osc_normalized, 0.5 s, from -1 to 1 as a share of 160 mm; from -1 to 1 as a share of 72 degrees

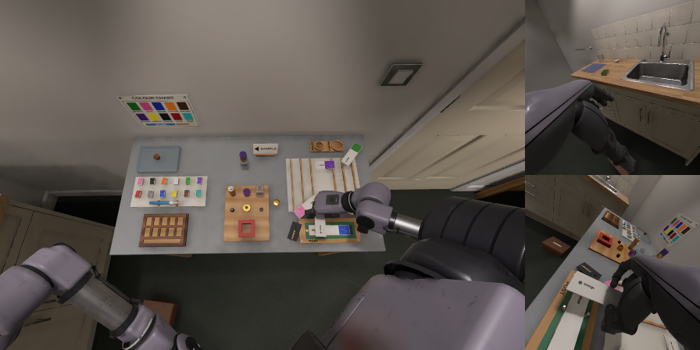R 175 -298 68, -3 7 -100, 83 55 1, 18, tips 15 23 109, 23 68 110, 5 45 64, -12 42 57, -28 40 51. L 509 394 335, 39 14 -91, 12 -99 -10, 96, tips 15 12 123, 26 -105 124, 5 -106 125, -16 -106 122, -40 -102 103. Base. Camera 199 -39 887, 26 -26 -93, -71 -71 0

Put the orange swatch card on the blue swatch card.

[-0.001, 0.003, 0.001, 0.000, 0.000, 0.000, 0.94, 0.000, 0.000, 0.000, 0.000, 0.000, 0.000, 0.000, 0.000, 0.000, 0.000, 0.000, 0.000, 0.000, 0.000, 0.000, 0.000, 0.000, 0.000, 0.000, 0.000, 0.000, -1.00, 0.000, 0.000, 0.000, 0.000, 0.000, 0.000, 0.000, 0.000, 0.000, 0.000, 0.000, 0.000, 0.000, 0.000, 0.000, 0.340, 0.074, -0.182]
